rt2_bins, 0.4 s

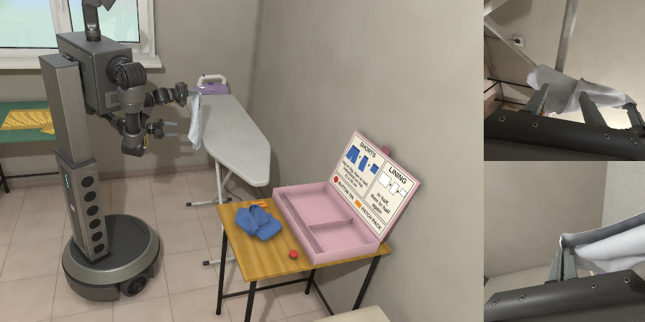R 501 -167 350, 99 -14 -3, -3 2 -100, 2. L 450 -40 85, 77 -63 0, 0 0 100, 59. Base. Camera -648 -1543 1049, 64 56 -53, 70 -71 9

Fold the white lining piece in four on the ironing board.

0 128 128 129 128 128 128 255 128 128 129 128 128 128 118 128 128 128
